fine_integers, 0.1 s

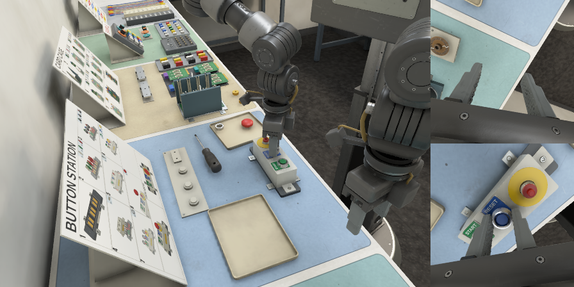R 399 -24 79, 0 0 -100, -80 -60 0, 27. L 486 292 171, 0 0 -100, -100 10 0, 56. Base. Camera 862 434 617, -41 -67 -62, -82 57 -8
39935,-2428,7866,28091,-13973,6,2748,48622,29230,17134,21107,-23235,0,5646,0,0,0

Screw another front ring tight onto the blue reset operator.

40018,-2339,7752,23207,-21107,-8,1763,48634,29240,17123,21107,-23237,-7,5646,7,0,-4
